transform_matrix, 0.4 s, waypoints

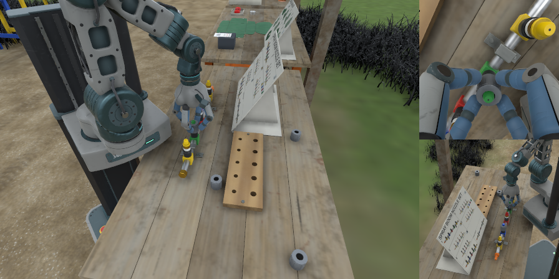R 219 243 99, 0 0 -100, -84 -54 0, 36, tips 0 -28 157, 26 0 157, 0 28 157, -28 0 157. Base. Camera 776 -108 588, -61 46 -65, 61 79 -2
matrix: 0.535 -0.845 0.002 0.219 -0.845 -0.535 -0.001 0.243 0.002 -0.001 -1.000 0.099; gripper: 0.036; thumb: 0.000 -0.028 0.157; index: 0.026 0.000 0.157; middle: 0.000 0.028 0.157; ring: -0.028 0.000 0.157
base: 0.000 0.000 0.000

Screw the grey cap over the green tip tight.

matrix: 0.954 -0.301 0.003 0.219 -0.301 -0.954 -0.002 0.243 0.003 0.001 -1.000 0.099; gripper: 0.038; thumb: 0.000 -0.029 0.157; index: 0.028 0.000 0.157; middle: 0.000 0.029 0.157
